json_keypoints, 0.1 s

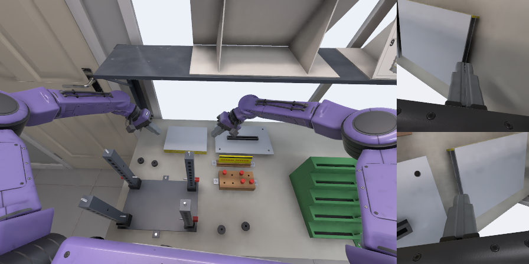R 577 -22 73, -3 57 -82, -4 82 57, 0. L 565 244 72, 3 -57 -82, -4 82 -57, 0. Base. Head 6 52. Camera 125 8 648, 62 6 -78, 10 -99 0
{"right": {"points": [580.8, -90.5, 171.8, 577.4, -30.0, 67.7, 576.6, -13.6, 79.2]}, "left": {"points": [561.9, 312.9, 170.5, 564.9, 252.3, 66.5, 565.8, 236.0, 78.0]}, "base": [0.0, 0.0, 0.000], "head": [0.100, 0.900]}

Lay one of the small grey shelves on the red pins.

{"right": {"points": [581.3, -82.1, 139.5, 578.7, -21.5, 35.5, 577.9, -5.2, 46.9]}, "left": {"points": [562.8, 302.3, 139.9, 565.9, 241.8, 35.9, 566.7, 225.4, 47.3]}}
